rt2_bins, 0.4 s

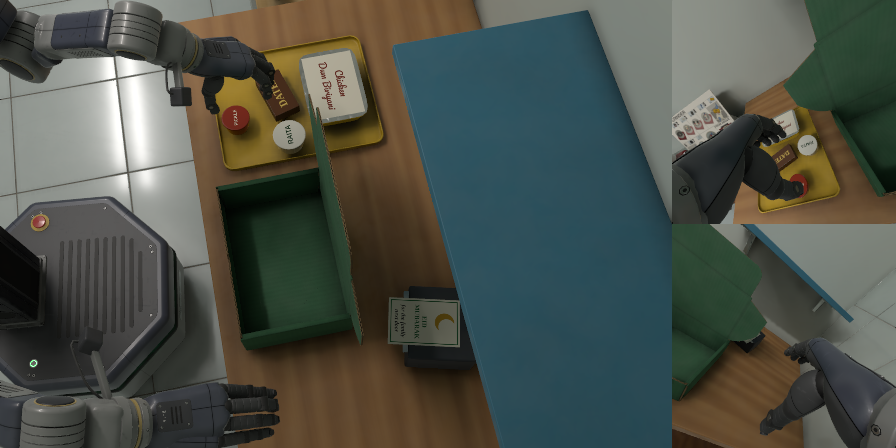R 493 -444 253, 30 3 -95, 95 7 30, 96, tips 15 -12 123, 21 106 124, 4 106 125, -13 107 122, -28 104 102. L 524 59 181, 2 -7 -100, -96 -27 0, 73, tips 15 -4 125, 21 -92 126, 4 -91 125, -12 -93 122, -27 -94 107. Base. Camera 627 -585 1258, 3 36 -93, 100 -10 -1

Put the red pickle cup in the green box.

0 165 103 130 128 108 133 0 128 128 128 128 128 128 128 128 128 128 128 128 128 128 128 115 158 75 121 126 156 52 128 128 128 128 128 128 128 128 128 128 128 128 128 128 128 128 128 128
